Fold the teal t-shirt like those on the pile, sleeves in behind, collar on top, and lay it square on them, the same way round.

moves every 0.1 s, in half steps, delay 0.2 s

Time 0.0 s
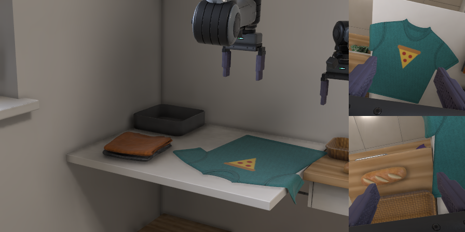C515 R625598638500600500414500550094e643536550 L550577637500600500413500550094e524530551

hold
B500499502
B501497507
B502495514
B504492521
B505489528
B506487534
B506485541
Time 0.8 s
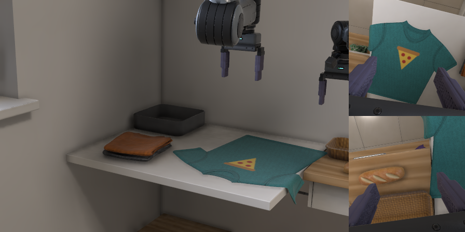C515 R623598639500600500411500546094e647536553 L549577634500600500411500546094e528530546

B508482547
B509480552
B510478557
B511476562
B512475567
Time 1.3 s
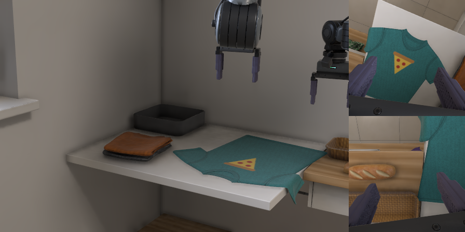C515 R618598643500600500404500530094e656536562 L545577625500600500404500530094e540530534

B512474571
B513472575
B514471577
B515470579
B515469581
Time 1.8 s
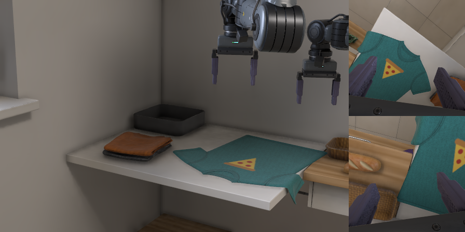C515 R607598647500600500400500503094e665536580 L541577610500600500400500503094e562530521

B515469583
B515469583
B515469583
B515469582
B515470581
